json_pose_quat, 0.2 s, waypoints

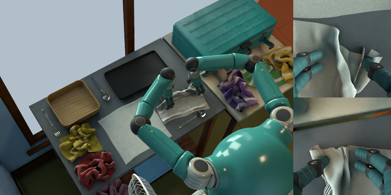R 542 -133 804, -9 -22 -97, -99 9 7, 40, tips 0 -29 145, 12 28 147, -12 27 147. L 566 63 805, -2 1 -100, 100 -9 -2, 63, tips 0 41 146, 12 -39 146, -12 -40 147. Base. Camera -211 707 2466, 43 -29 -85, -53 -85 2
{"right": {"position": [0.542, -0.133, 0.804], "rotation": [0.108, 0.672, -0.731, 0.052], "gripper": 0.040, "thumb": [0.000, -0.029, 0.145], "index": [0.012, 0.028, 0.147], "middle": [-0.012, 0.027, 0.147]}, "left": {"position": [0.566, 0.063, 0.805], "rotation": [0.009, -0.737, -0.675, 0.004], "gripper": 0.063, "thumb": [0.000, 0.041, 0.146], "index": [0.012, -0.039, 0.146], "middle": [-0.012, -0.040, 0.147]}, "base": [0.000, 0.000, 0.000]}

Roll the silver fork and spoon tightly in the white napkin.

{"right": {"position": [0.542, -0.133, 0.796], "rotation": [0.102, 0.675, -0.729, 0.048], "thumb": [0.000, -0.030, 0.145], "middle": [-0.012, 0.028, 0.147]}, "left": {"position": [0.568, 0.059, 0.799], "rotation": [0.007, -0.738, -0.675, 0.004], "gripper": 0.064, "index": [0.012, -0.039, 0.147]}, "base": [0.001, 0.001, 0.000]}
